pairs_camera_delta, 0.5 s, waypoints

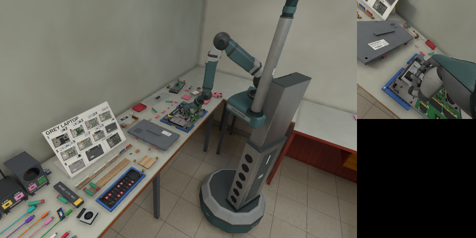R 63 -8 1477, -9 88 47, -89 -28 35, 5, tips 18 32 107, 18 60 108, 7 45 62. Base. Camera 1737, 5 -81 -58

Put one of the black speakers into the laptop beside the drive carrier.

position x=+21 y=+35 z=+34 rotation rx=-1.2 ry=+2.6 rz=+1.5 grip=-5 thumb thumb_x=+0 thumb_y=+3 thumb_z=-2 index index_x=+1 index_y=-5 index_z=-2 middle middle_x=+0 middle_y=+0 middle_z=+0 | base forward=+0 left=+0 turn_left=+0.0
